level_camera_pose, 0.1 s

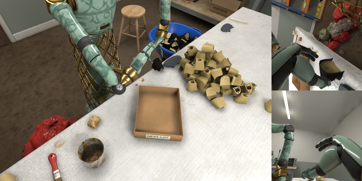R 45 469 619, 37 19 91, 56 -83 -6, 68, tips 13 -1 104, 18 80 105, 3 80 105. L 120 653 796, 26 91 -32, 81 -3 59, 62, tips 13 -3 104, 18 -78 106, 4 -78 105. Camera 716, 0 76 65, 100 0 0
R511617405537519591556417494068t500500500i500500500m500500500 L530663449526591468581497559062t500500500i500500500m500500500

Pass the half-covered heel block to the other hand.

R512617405 L532670447527591469581496559053t500494500i500503500m500505500
